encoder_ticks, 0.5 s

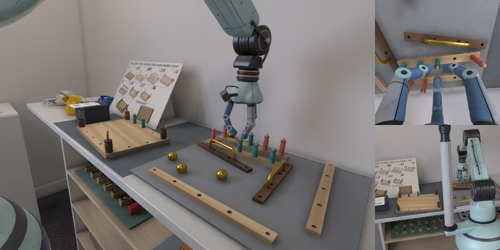R joints 6 40 79 1 53 -61, 577 -60 83, 0 0 -100, 58 81 0, 25, tips 0 -20 147, 17 11 146, -18 10 147. Torso joints 280. Base. Camera 33 -362 284, 69 66 -30, 70 -71 3
2115,2507,2942,2060,2657,1357,25,0,-20,147,17,11,146,-18,10,147,280,0,0,2048

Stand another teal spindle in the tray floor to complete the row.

2115,2531,2944,2060,2630,1357,26,0,-20,147,18,11,147,-18,10,147,280,0,0,2048
